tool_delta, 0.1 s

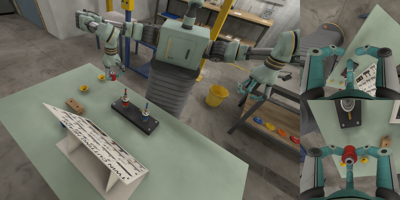R -147 499 647, -1 100 1, -97 -1 -26, 30, tips 0 -23 132, 19 11 132, -20 11 132. L 488 370 456, 0 100 0, 40 0 -92, 29, tips 0 22 133, 19 -11 132, -20 -11 132. Base. Camera 685, 10 71 70, 99 -13 0

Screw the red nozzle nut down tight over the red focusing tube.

R552467478501501497485t500515491i479488484m521489485 L500500500500500500499t500500500i500500500m500500500 B500500500
